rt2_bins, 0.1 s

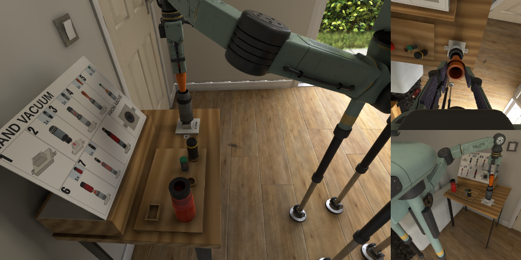R 679 -353 295, 0 1 -100, -14 -99 -1, 36. Base. Camera 742 353 618, -10 -74 -67, -98 20 -8

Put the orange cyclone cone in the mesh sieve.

0 128 128 124 128 128 128 183 128 128 128
